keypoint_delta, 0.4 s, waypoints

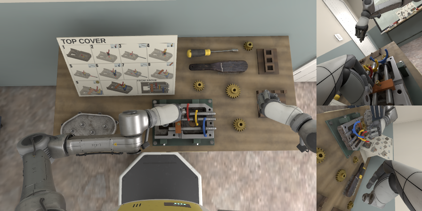R 386 857 189, 16 68 72, -98 2 20, 6, tips 16 35 134, 17 67 136, 7 47 80, -11 44 71. L 70 961 125, 33 94 8, -89 33 -31, 0, tips 22 -48 87, 18 -54 135, 6 -47 80, -11 -43 72. Base. Camera 1051, -1 98 18, 100 1 0

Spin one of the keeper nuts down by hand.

R500500500504499498495500500t500500500i499500500m500500500r500500500 L489499505t500500501i500503500m500500500r500500500 B500500500
